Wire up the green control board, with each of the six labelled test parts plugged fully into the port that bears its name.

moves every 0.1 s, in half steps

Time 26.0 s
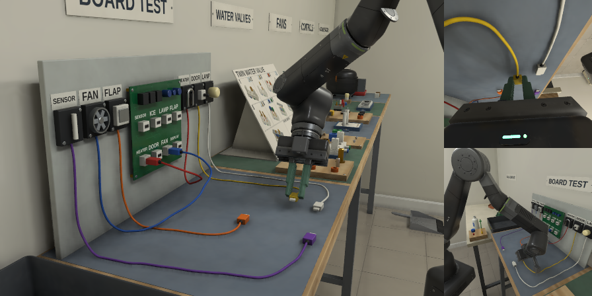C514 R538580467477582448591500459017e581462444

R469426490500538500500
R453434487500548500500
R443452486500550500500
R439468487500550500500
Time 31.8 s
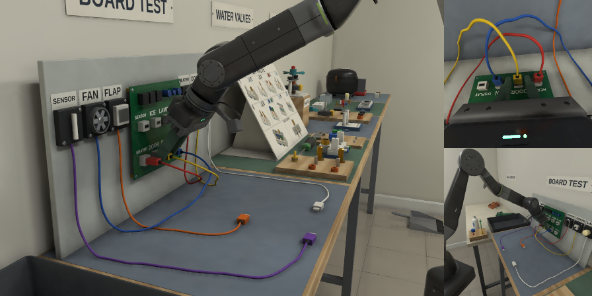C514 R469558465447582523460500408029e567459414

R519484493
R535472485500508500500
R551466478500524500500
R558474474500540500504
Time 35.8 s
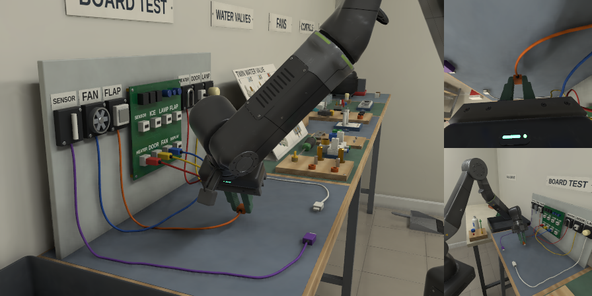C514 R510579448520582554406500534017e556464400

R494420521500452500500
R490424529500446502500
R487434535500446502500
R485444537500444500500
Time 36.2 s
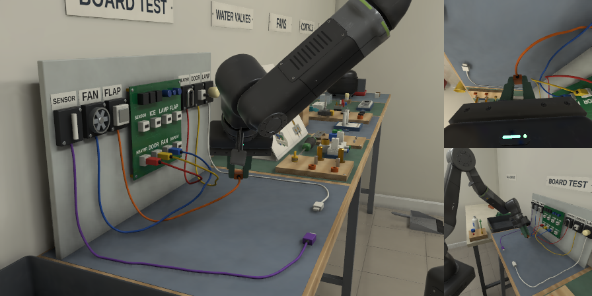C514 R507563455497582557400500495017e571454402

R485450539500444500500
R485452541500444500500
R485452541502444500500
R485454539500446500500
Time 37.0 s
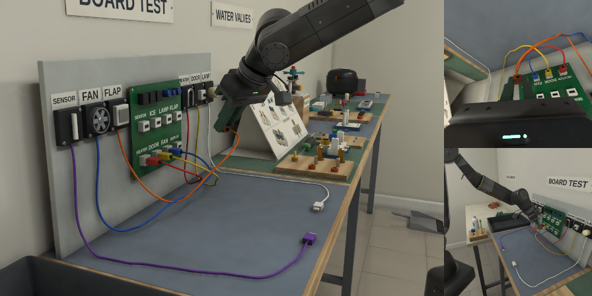C514 R498544473456582536436500424017e589447409

R455466545502450500500
R445480542500458500500
R442492534500468500500
R454500524502482500500
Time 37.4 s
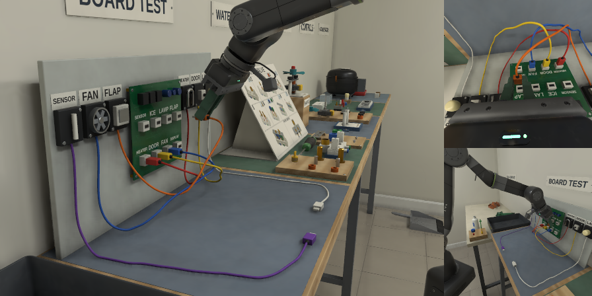C514 R486541482448582523459500409017e583451416

R471500512
R488500503
hold
hold
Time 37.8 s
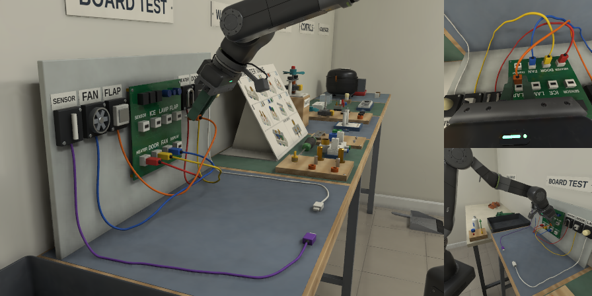C514 R483541483448582523460500409017e580453418

hold
hold
hold
hold
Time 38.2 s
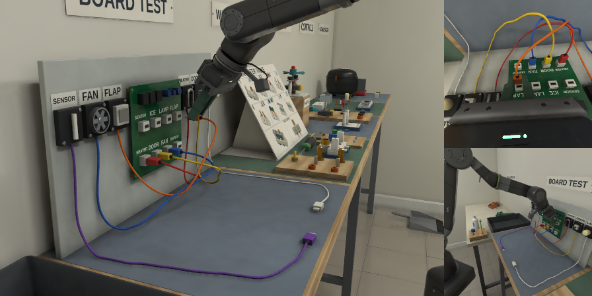C514 R483541483448582523460500409017e580453418

hold
hold
R494498502
R488496505
R486498505498500500500
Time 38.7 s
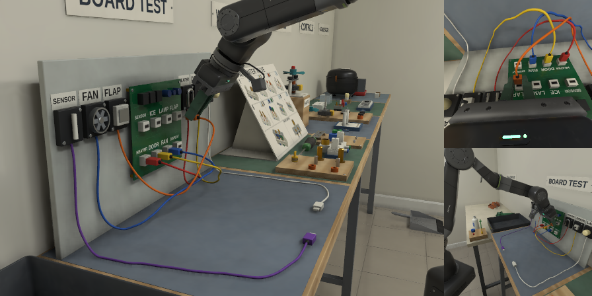C514 R482541484448582523460500409017e579453419

R488496505
R488498505
R488498505
R486498505
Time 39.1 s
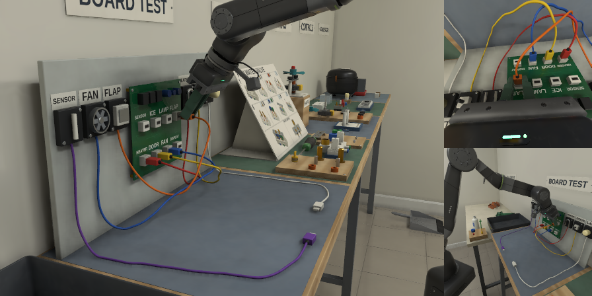C514 R479541485448583522460499409017e576455420

R484496507
R481498509
R479498510
R479498510
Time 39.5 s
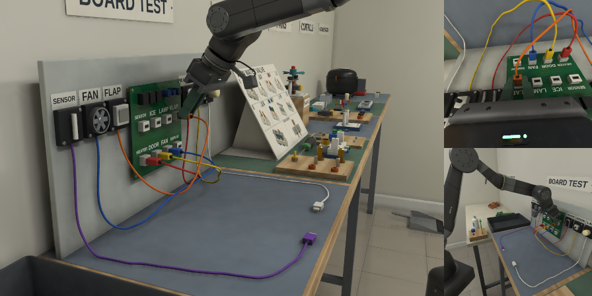C514 R478541486449583522460499408017e575456421

hold
R490498505
R496498502
R502498500
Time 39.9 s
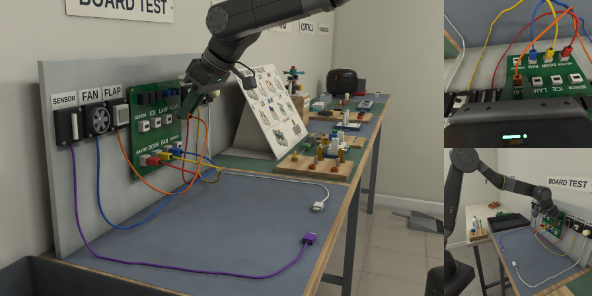C514 R477541486448583522460499408017e575456421

R508498497502500504500
R508496497
R508496497
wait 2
R504496498500500500500
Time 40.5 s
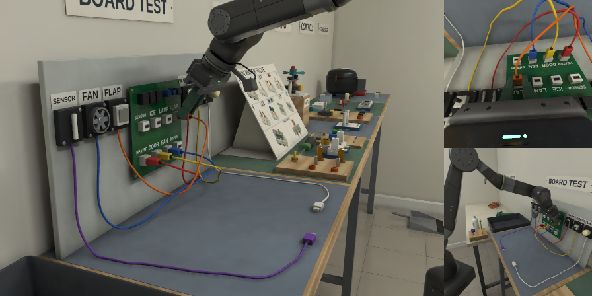C514 R477541486447582523460500408017e576455420

hold
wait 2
R506496498500500500512
hold
hold
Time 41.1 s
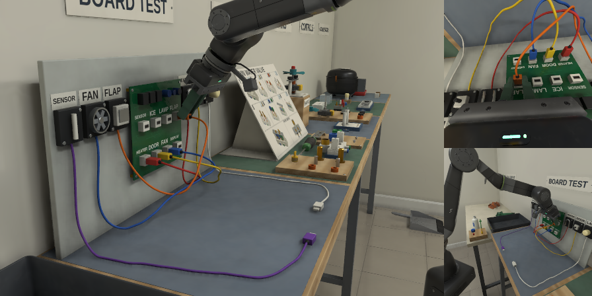C514 R477541486447582523460499408017e576455420

hold
hold
hold
R506494498
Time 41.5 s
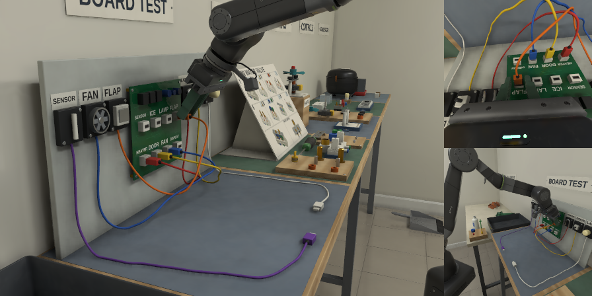C514 R478541486447582523460499408029e576455420

R517484493
R539474485500496500500
R568468473500488500500
R588476467500476500504
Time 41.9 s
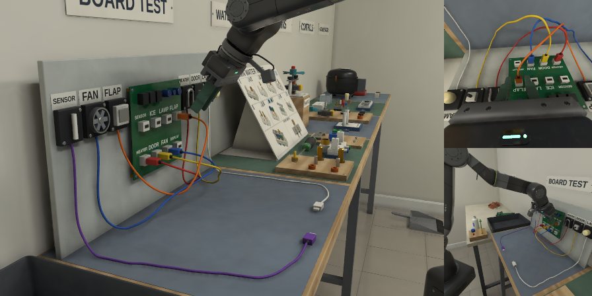C514 R488536482446582519466500406029e584451417

R594500469500462500500
R588526475500454498500
R581540478500450498500
R573542479500448498500
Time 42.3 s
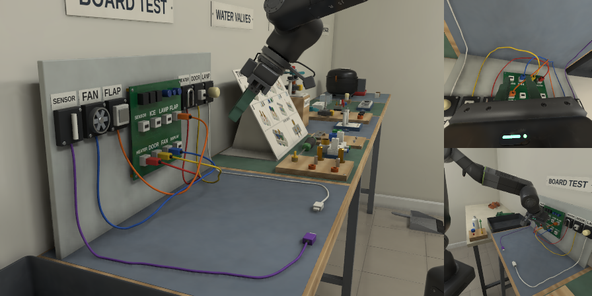C514 R506542477443582500499500400033e595447416

R569542479500448500500
R565538481500450500500
R565538481500450500500
R563538481500448500500
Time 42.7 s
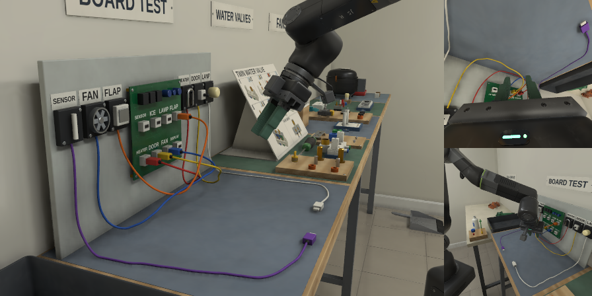C514 R520550473446582479536500407033e597447422

R565538481500448500500
R565538481500450498500
R567540481500450498500
R569544479500450500500
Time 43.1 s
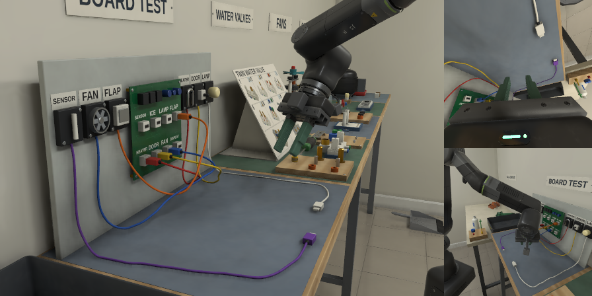C514 R534559469458582461568500427033e595450429

R571552479500448500500
R567558481502452500500
R561564481502458498500
R549560484500468498500
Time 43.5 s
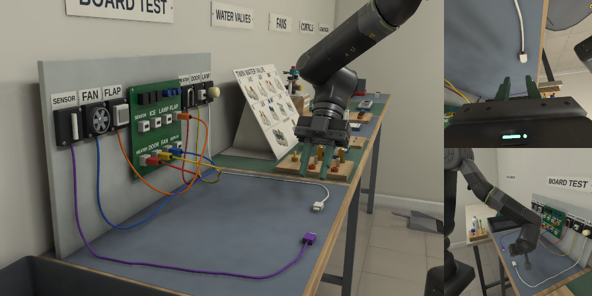C514 R548572465473582449588500453033e592454436

R531544490500482500500
R518526495
hold
hold
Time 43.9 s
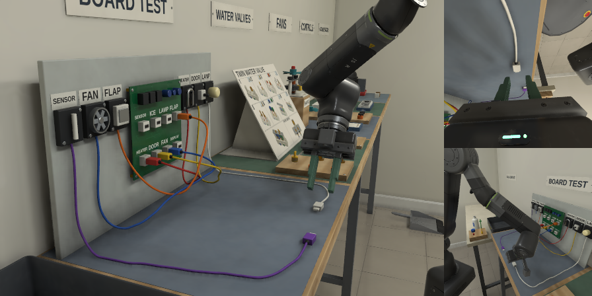C514 R551577464475582448590500457033e590456440

hold
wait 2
R498500498
hold
R498500498
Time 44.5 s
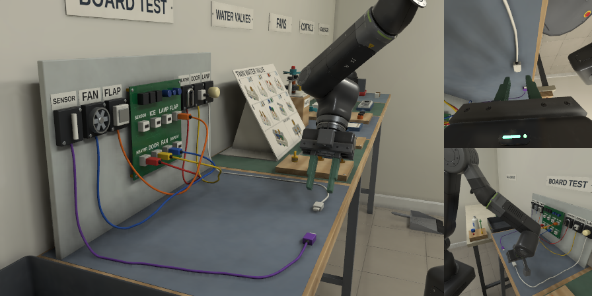C514 R551577464476582448590500457033e590456440

hold
hold
R502512498
R502524498
R500534498
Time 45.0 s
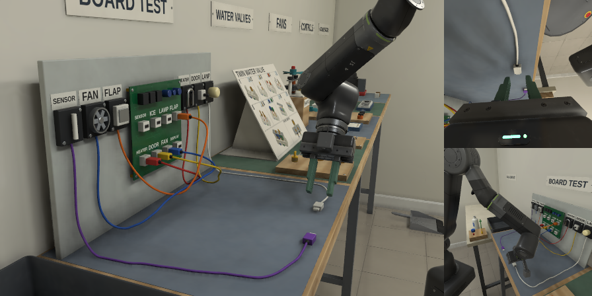C514 R551579464475582448590500457033e589457442

R500536498
R500528498
R502516498500502500467
R502506498
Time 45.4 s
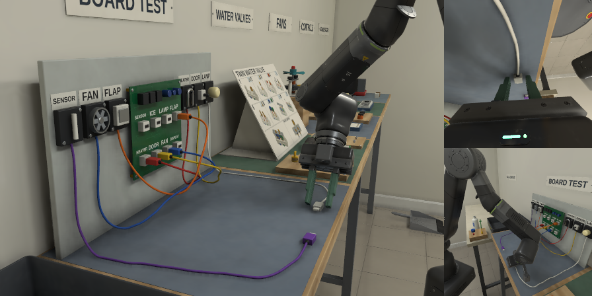C514 R551585464475582448590500457033e586460445

hold
R500500498
hold
hold
R500496498
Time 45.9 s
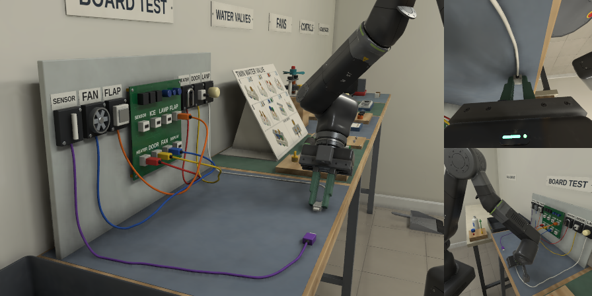C514 R551586464475582448590500456017e586460445

R500480498
R498460498500502500500
R482432499500516500500
R464412501500534500500
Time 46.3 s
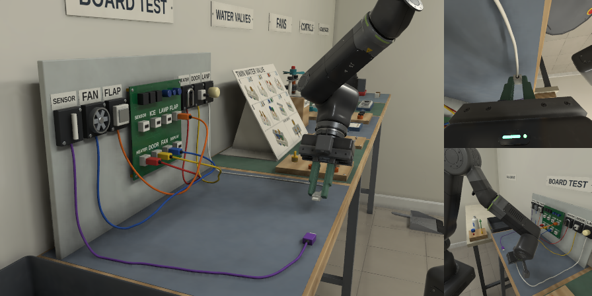C514 R549578464473582449588500452017e589456440

R448416502500546500500
R436434501500550500500
R428450501500550500500
R428456501500550502500
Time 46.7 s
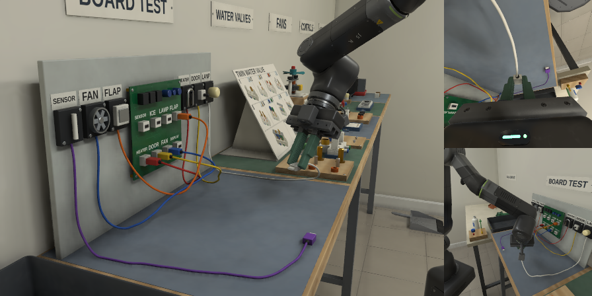C514 R536563465457582462566499425017e595450428

R432460501500550502500
R434462503500550500500
R434462503500550500500
R434460503500552502500
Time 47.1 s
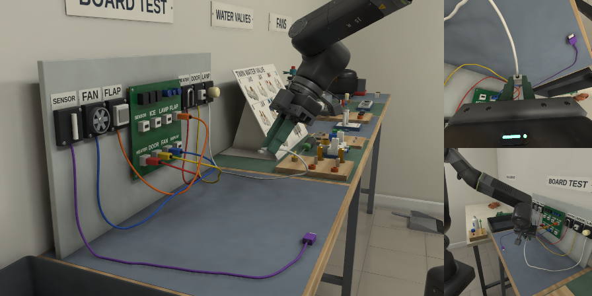C514 R521554466446582480534499406017e597447420

R434462501500552500500
R432460501500550500500
R428460503500550500500
R426460506500552502500
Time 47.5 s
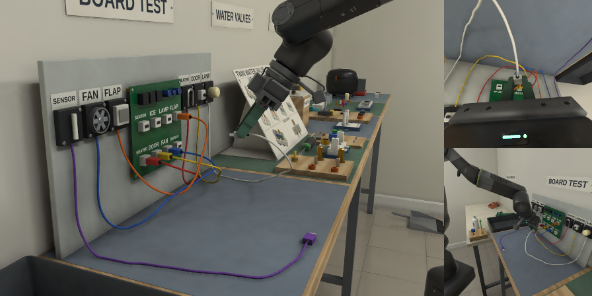C514 R506546467443582502496499400017e596446413

R416466508500552502500
R407472515500548502500
R411484521500536500500
R426496524500522500500
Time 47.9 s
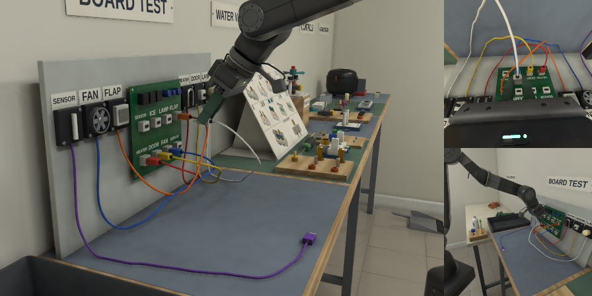C514 R487540470447582520464500407017e586449412

R449502520
R471502512500502502500
R490500505
R500498500
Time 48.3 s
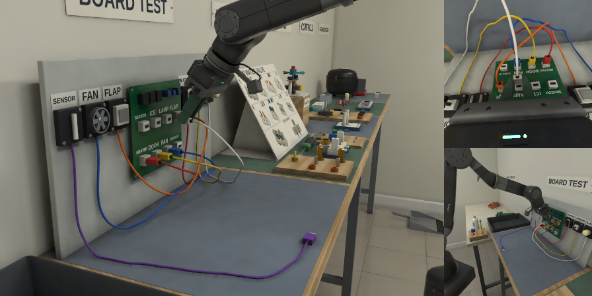C514 R479541473447582522460499408017e579452414

hold
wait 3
R504498498
R506498498
hold
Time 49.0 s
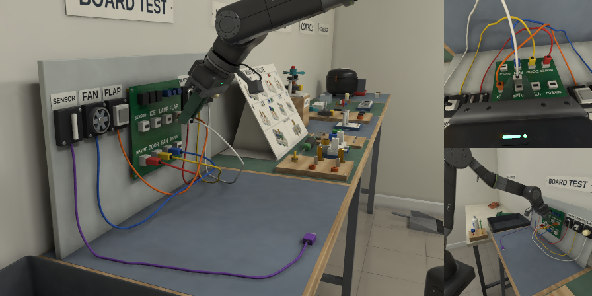C514 R479541473447582522460499408017e579452414

hold
hold
R492498503
R484498505
R484498507
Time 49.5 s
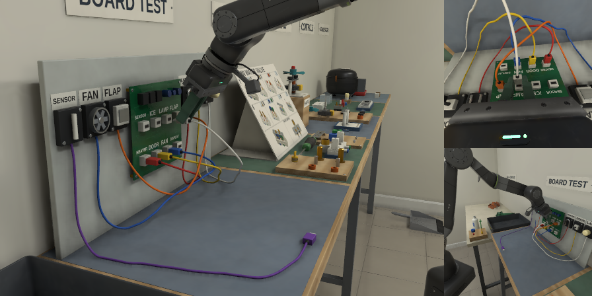C514 R478541474448582522460499408017e578453415

R486496505
R488496503
R488498505
R488498505
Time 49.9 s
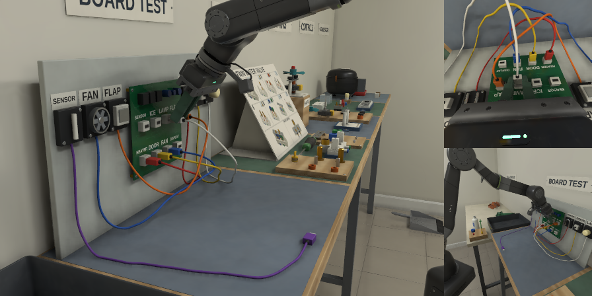C514 R475541475448582522460499408017e576454416

R484498507502500502500
R481498507
R481498507
R482498507
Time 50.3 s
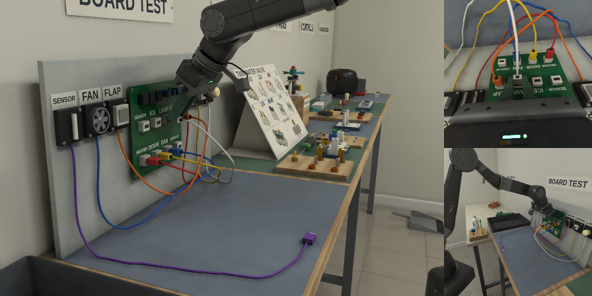C514 R473541476449583522460500408017e574455416

hold
R488498505
R494498502
R500498500
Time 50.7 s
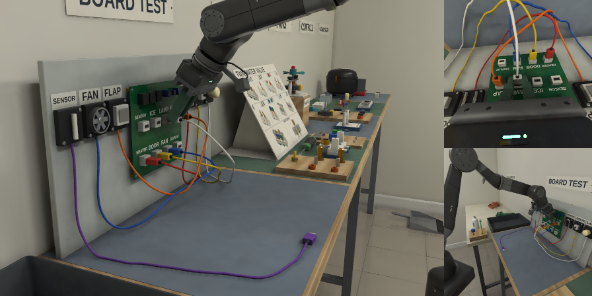C514 R473541476448583522460500408017e574455416

R506498498
R506498498
R506498498
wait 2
R506498498500500498512
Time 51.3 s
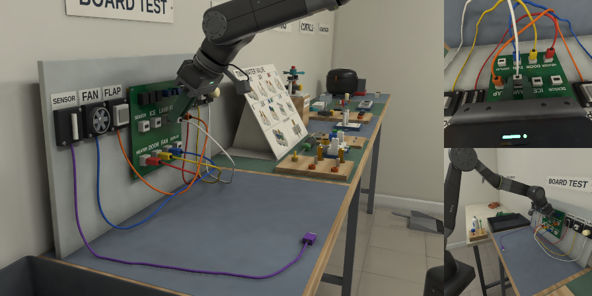C514 R473541476447582523460500408017e575454416

hold
hold
hold
hold
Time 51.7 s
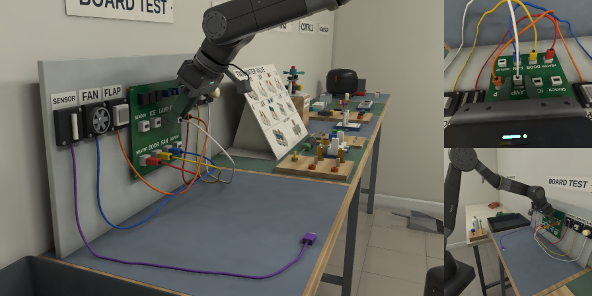C514 R474541476447582523460500408029e575454416

hold
R508492495
R519480491
R542470477500506502500
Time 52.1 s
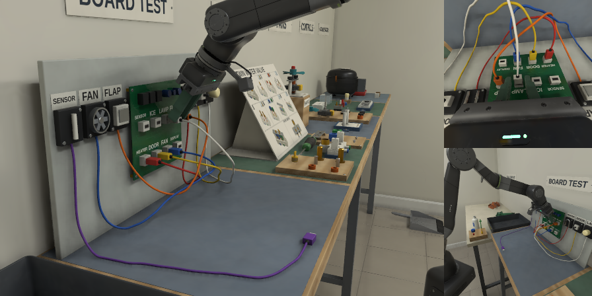C514 R475539475448582523460500408029e577453415

R571466461500516500500
R586480445500530500504
R586510441500544500500
R574534442500552500500
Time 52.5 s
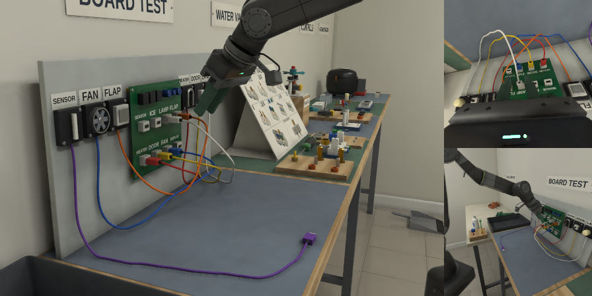C514 R492536465453582533442500419033e591446406

R566540445500554500500
R562540449500554500500
R559540451500556500500
R555538454500556500500
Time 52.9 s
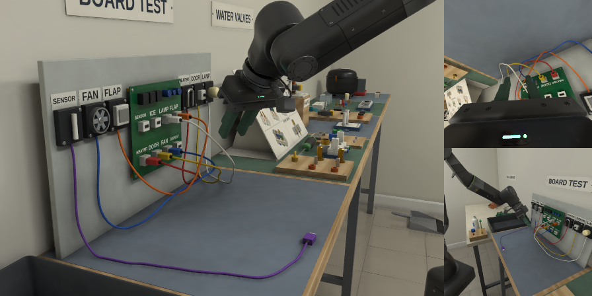C514 R505545454470582549415501448033e593445401

R555536456500554502500
R557536456498554502500
R557538454498556500500
R557540454500556500500
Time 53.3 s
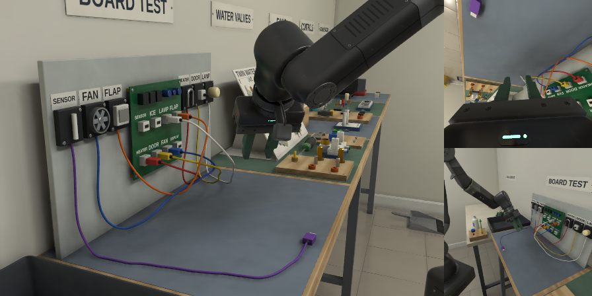C514 R517553444492582557401500486033e590446397

R557540454500554500500
R561544451498554500500
R562550449498554500500
R561558451500550498500
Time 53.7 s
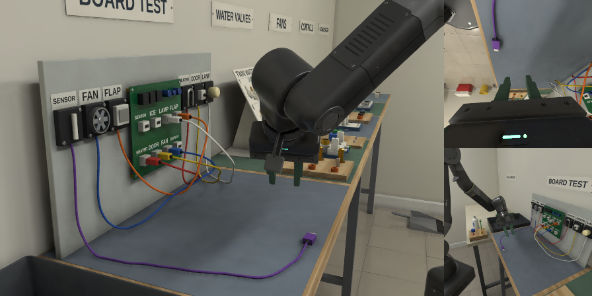C514 R529563433514582556403499526033e583449393

R553566458500544498500
R542560469498532500500
R527542480498516500500
R515522489
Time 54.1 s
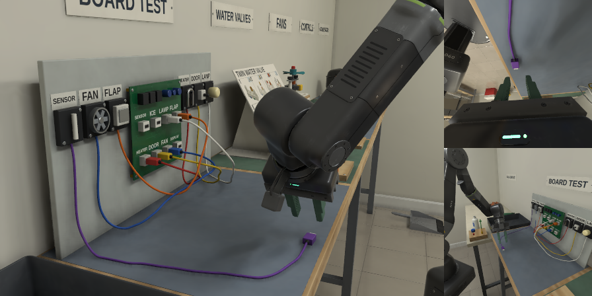C514 R538575426528582551412500548033e574453389

R506508496
hold
hold
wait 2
R500500502
